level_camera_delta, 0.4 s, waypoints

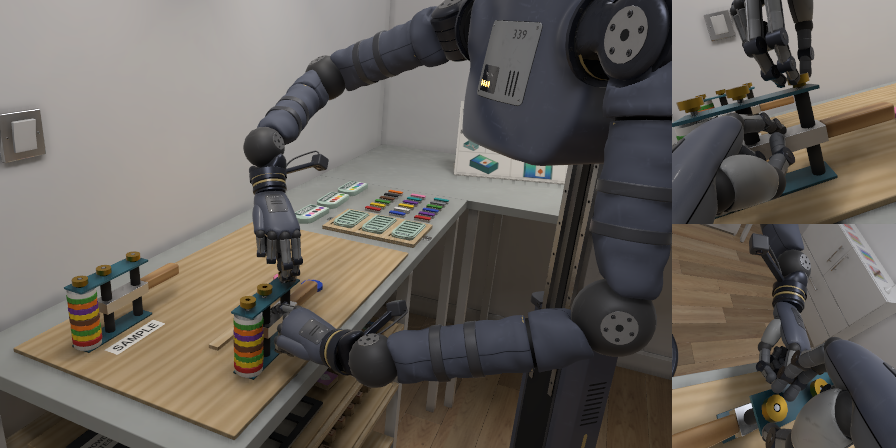R -73 427 913, -1 100 1, 33 1 -94, 29, tips 14 25 124, 24 68 125, 6 69 126, -10 40 65, -22 39 59. L -45 531 850, -24 72 65, 77 54 -33, 0, tips 33 -78 94, 29 -110 122, 6 -40 64, -10 -37 59, -22 -38 54. Camera 1423, 1 35 94, 100 -4 0

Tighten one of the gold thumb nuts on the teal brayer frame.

R499500499500405499499t500501500i500500500m500500500r500501502l500500500 L503514499497500496500t500500500i494527504m500500500r500500500l501501500
